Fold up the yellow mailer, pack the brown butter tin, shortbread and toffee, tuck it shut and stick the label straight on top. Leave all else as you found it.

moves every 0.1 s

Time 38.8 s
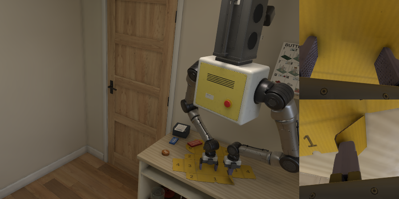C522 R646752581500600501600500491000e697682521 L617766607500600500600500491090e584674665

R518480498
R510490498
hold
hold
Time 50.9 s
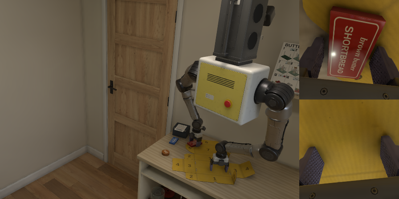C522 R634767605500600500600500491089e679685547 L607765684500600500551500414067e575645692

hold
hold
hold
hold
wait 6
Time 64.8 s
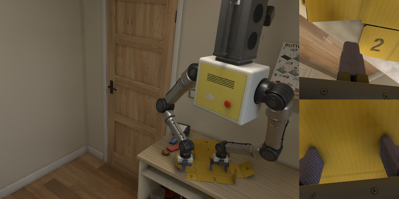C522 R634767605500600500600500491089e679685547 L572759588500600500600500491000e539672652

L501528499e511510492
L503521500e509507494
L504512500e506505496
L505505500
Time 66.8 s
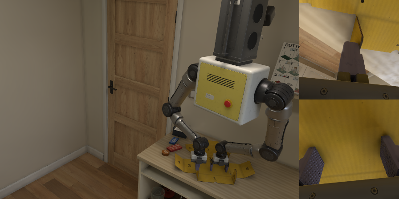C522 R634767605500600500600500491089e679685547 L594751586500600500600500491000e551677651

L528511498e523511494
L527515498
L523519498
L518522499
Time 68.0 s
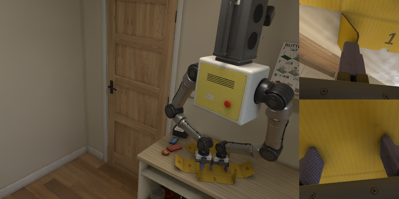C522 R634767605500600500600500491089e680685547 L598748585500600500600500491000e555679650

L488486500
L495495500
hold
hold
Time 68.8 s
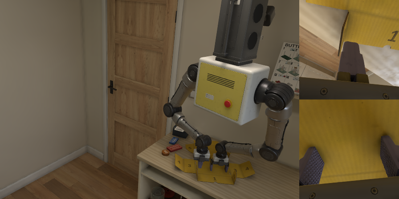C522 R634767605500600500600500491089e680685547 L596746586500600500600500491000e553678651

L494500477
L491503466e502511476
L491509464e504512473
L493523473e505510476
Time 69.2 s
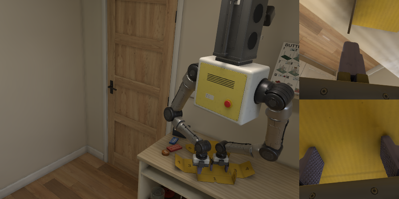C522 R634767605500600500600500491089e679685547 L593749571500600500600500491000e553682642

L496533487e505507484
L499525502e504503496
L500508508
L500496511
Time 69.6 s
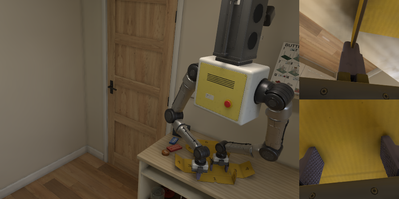C522 R634767605500600500600500491089e680685547 L592757572500600500600500491000e554683639

L500490510
L501487513
L501485518
L502485524
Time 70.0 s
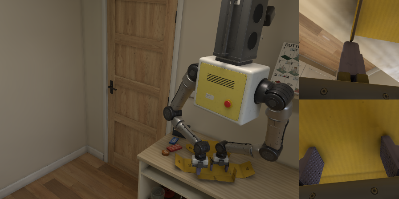C522 R634767606500600500600500491089e680685547 L593751576500600499600500491000e552681644

L502488530e497489524
L503494536e499487527
L503499539e498486526
L503507538e498487523
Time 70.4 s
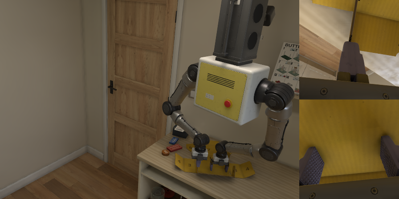C522 R634767606500600500600500491089e679684547 L594745589500600499600500491000e551676654

L502511536e499488521
L502504535
L502493534
L503490540500500500500
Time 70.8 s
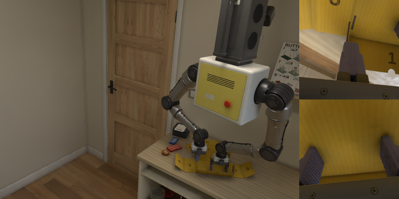C522 R634767606500600500600500491089e680685547 L595744604500600500600500491000e549669663

L503495546
L503501548e497475526
L504502548e498475525
L504501549501500500500e498476522
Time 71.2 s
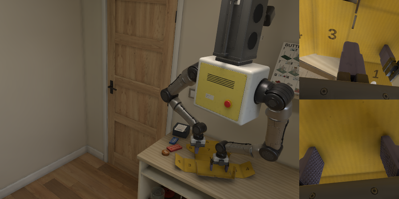C522 R634767606500600500600500491089e680685547 L597744625500600501600500491000e547659674

L503501548
L504502548
L504503548
L503507546501500500500
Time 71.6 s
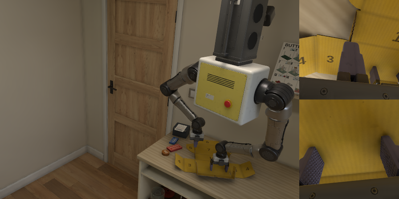C522 R634767606500600500600500491089e680685547 L599745646500600501600500491000e546649682

L503514541
L502528527e510505501
L501537511e514516494
L499527497501500500500e509516492
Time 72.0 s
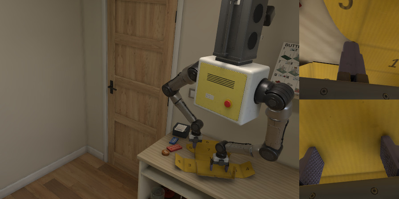C522 R634767606500600500600500491089e679685547 L600757656500600502600500491000e550651682

L498509490503500500500e502510494
L499497487505500499500
L499490485506500499500
L497486481508500500500
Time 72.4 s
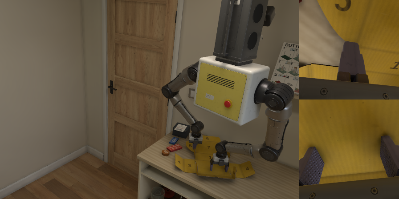C522 R634767605500600500600500492089e680685547 L600755653501599511600500491000e549653680

L497483478510500500500
L497483472511500499500
L498484468513500498500
R499500499500500500500 L500502503498500500500
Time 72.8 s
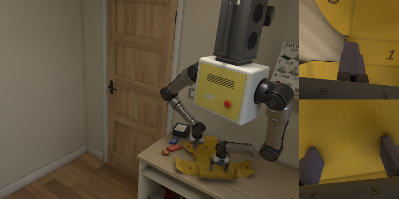C522 R634766605500600500600500492089e680685547 L599748644503596527600500491000e547657676

hold
hold
hold
hold
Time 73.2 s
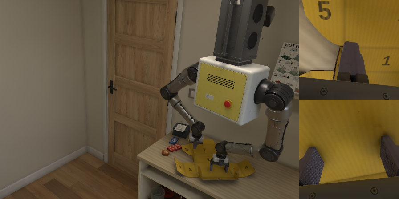C522 R634767605500600500600500492090e680685547 L599750648502598520600500491000e547655678

hold
hold
R500503500 L500498500
R500505500 L500495500499500500500
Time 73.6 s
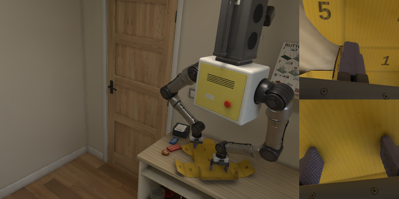C522 R634767605500600500600500492090e680685547 L599750648502598520600500491000e547655678

R500505500500501500500 L500493501497501500500
R500505500500503500500 L501492501496501500500
R500505500500505500500 L501491502496501501500
R500506499500506500500 L500491502495501501500
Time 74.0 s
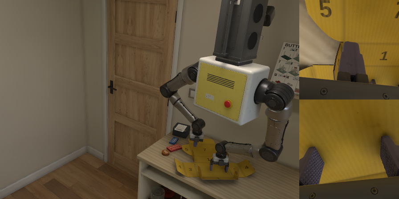C522 R634767605500600500599500488089e679685547 L599746649501599515599501490000e546652680

R500506498500507500500 L501492504495500500500
R500506498500508500500 L502494505495500500500
R500506498500509500500 L502496506495501501500
R500506497500509500500 L502497506495501501500
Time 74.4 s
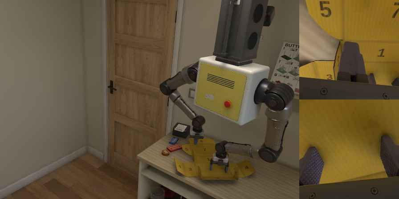C522 R634767605500600500598500479089e678686546 L600743651500600507599500489000e545648682

R500506497500508500500 L502499506496501500500
R500506497500506500500 L502500505497501500500
R500508497 L501500503498500500500
R500511497 L500500501
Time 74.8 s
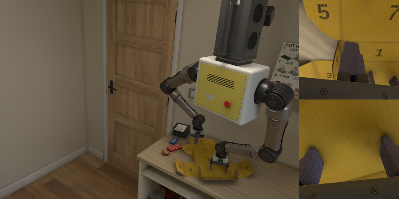C522 R634767605500600500597500475089e677686545 L601743653501600503599500488000e546646684

hold
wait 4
L499500499
L498500499
hold
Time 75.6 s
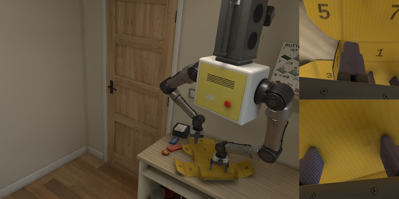C522 R634767605500600500597500475089e677686545 L601743653501600503599500488000e546646684

hold
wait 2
Le492505493
Le485509486
Le483511482
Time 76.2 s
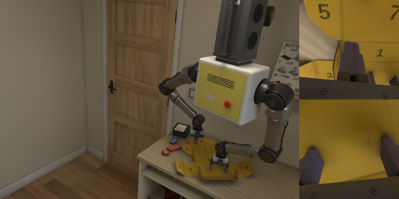C522 R634767605500600500597500475089e678686545 L601743653500600503599500488000e542648681

Le484510482
Le485511481
Le485512479
Le485513477
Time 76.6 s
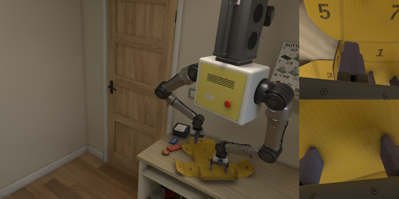C522 R634767605500600500597500475089e677686545 L601743653500600503599500488000e536653673

Le486513476
Le487513475
Le488514473
Le489515470
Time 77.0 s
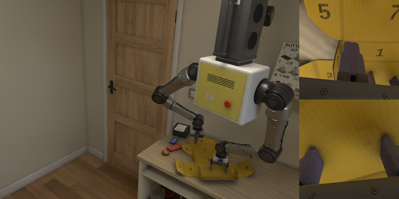C522 R634767605500600500597500475089e677686545 L601743653500600503599500488000e530658662

L500500499e490516467
Le492517465
Le494517463
Le496517460
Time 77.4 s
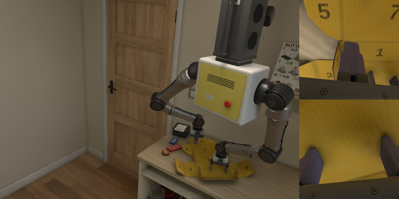C522 R634767605500600500597500475089e677686545 L601743653501600503599500488000e526665648

Le499517458
Le502517457
Le506517456
Le509516457
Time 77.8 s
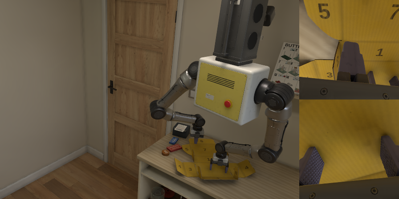C522 R634767605500600500597500475089e677686545 L601743653501600503599500488000e526672629

Le508511469
L499500500
hold
hold
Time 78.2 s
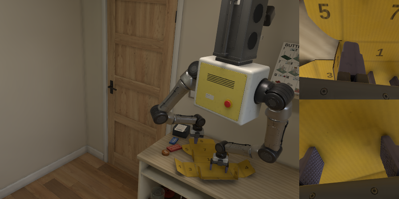C522 R634767605500600500597500475089e677686545 L601743653501600503599500488000e528675622

hold
L494506496500497500500
L489513491501493500500
L484520486501489500500
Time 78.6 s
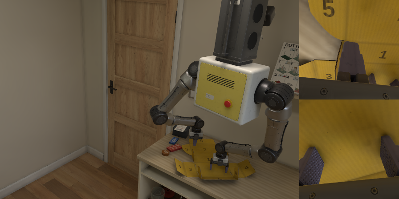C522 R634767605500600500597500475089e677686545 L599746651500600504600500493000e527675619

L483523486502488500500
L487524488501492501500
L493522491
L498514493501500500500
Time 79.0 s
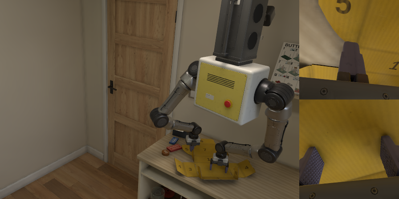C522 R634767605500600500597500475089e677686545 L594756646499600505600501505000e528675611

L499505491
L499498492502500500500
L500496492502500500500
L500494491503500500500
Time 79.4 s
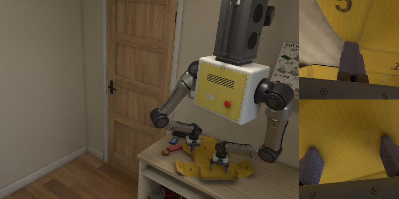C522 R634767605500600500597500475089e677686545 L594756645500600509600500505000e527675608

L500493490503500500500
L499492487504500501500
L500492486505500501500
L500491483505500501500
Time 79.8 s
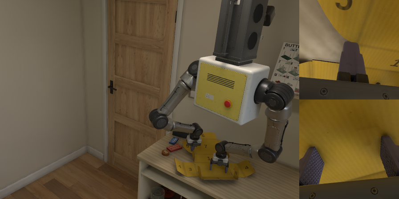C522 R634767605500600500597500475089e677686545 L594751642499598518600500505000e526674603

L500491481505500500500
L500492479506500500500
L500494479506501501500
L500497484
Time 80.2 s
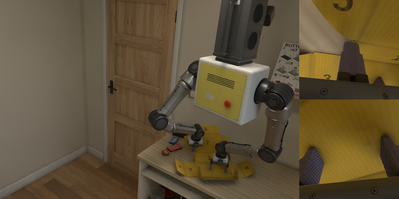C522 R634767605500600500597500475089e677686545 L594747636499596528600500505000e525672595

L499501491500500500500
hold
hold
L500500489502500501500
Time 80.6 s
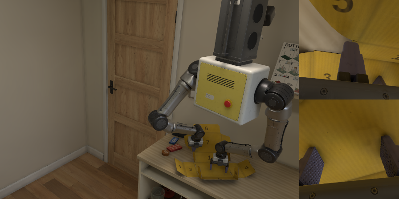C522 R634767605500600500597500475089e677686545 L594747635499596529600500505000e525671593

L500497482506500501500
L500497475507500501500e501494477
L500499474507500501500e501494478
L500502474505500501500e503494479
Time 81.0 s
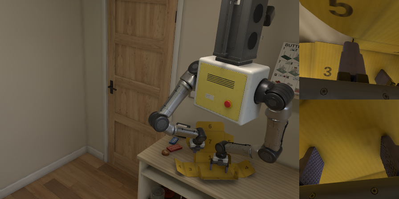C522 R634767605500600500597500475089e677686545 L595745627498592540600500505000e525669585

L500505475e503495481
L500507479
L500507483500500500500
L499506487
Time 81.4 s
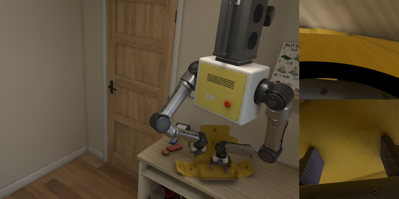C522 R634767605500600500597500475089e677686545 L595747619498591541600500505000e527667578

L499505491
L499504495
L499505497
hold
hold
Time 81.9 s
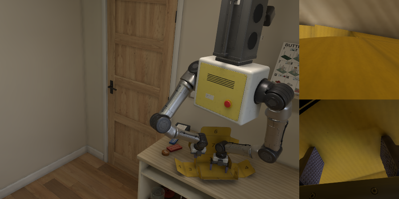C522 R634767605500600500597500475089e677686545 L595748618498591541600500505000e527667577

R502502496502493498460
R504492495504483495460
R506479494506473492460e525492502
R508468495507466491500
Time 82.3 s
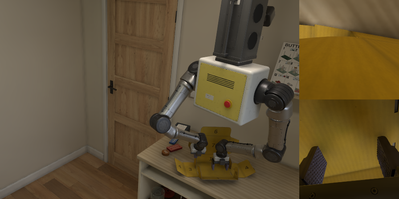C522 R636760604507599508600492504075e683685545 L595748618498591541600500505000e527667577

R511467491507463491460 L499505498
R511469488507462491460
R513471484508462490460e538480502
R516473481508463490462e539477502
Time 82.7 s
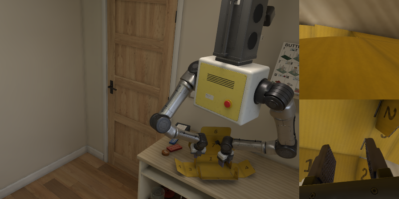C522 R641747599512596525580475554044e699678545 L595748618498591541600500505000e527667577

R518477479507463490500e539476500
R519482478507462490500e538475498
R522488477507463491500e534479485
R524492476507463491500e531484467
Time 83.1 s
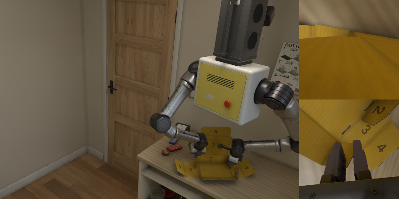C522 R650740589507591541536459584015e715668543 L595748618498591541600500505000e527667577

R526498476508463491500e527486457
R526504479508465491500e522487455
R517511488505478494500e509494472
R505515500501492498500e498502493
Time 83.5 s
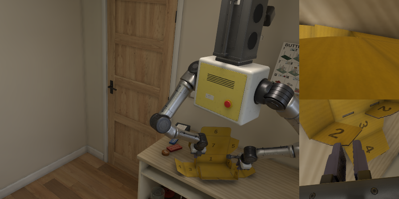C522 R658742583498586550496450586015e723663526 L595748617498591541600500505000e527667577

R499511510498499500500e495504510
R499505513495501500500
R500501516492501499500
R499502518490500499500
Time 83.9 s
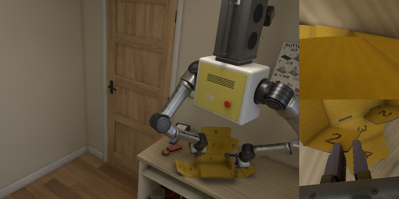C522 R658744589498590543496457590015e722663533 L595748617498591541600500505000e527667577

R499504521488500499500
R499506522488501499500
R499508523487501499500
R499511522487500499500
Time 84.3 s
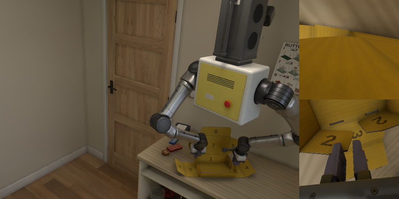C522 R657745599499597526496474597015e720661548 L595748617498591541600500505000e527667577

R499514521487500499500
R500515517487500499500
R500514512488500499500
R500512508489500499500e486498522
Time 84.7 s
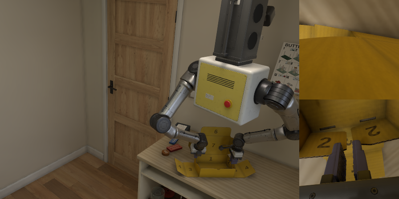C522 R657750606500600509495491600015e714659562 L595748617498591541600500505000e527667577

R500511503491501500500e488499517
R500511500493501500500
R500508498
R500508497498500499500
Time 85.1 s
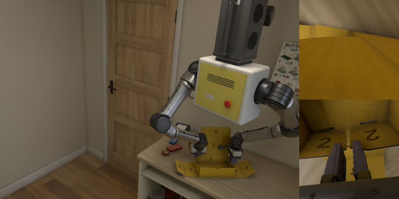C522 R657751608499600501495499600015e711658567 L595748617498591541600500505000e527667577

hold
hold
R500500499500500500500
hold
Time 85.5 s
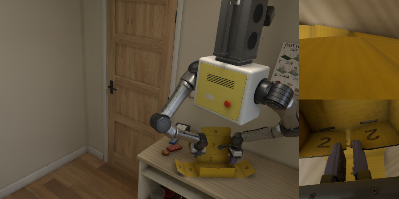C522 R657751607500600501495499600015e711658567 L595748617498591541600500505000e527667577

hold
hold
R500500499
hold
hold
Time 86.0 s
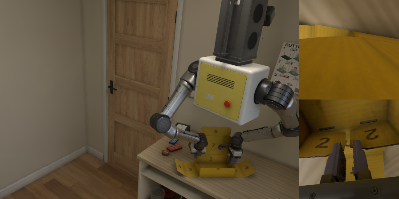C522 R657751608500600501495499600015e711658567 L595748617498591541600500505000e527667577

hold
hold
R500500499
hold
hold
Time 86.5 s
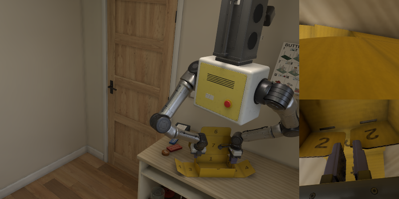C522 R657751608500600501495499600015e711658567 L595748617498591541600500505000e527667577

hold
R500501499500500500506 L493493496495500500540
L484483493490501500540
L468484490488501500540
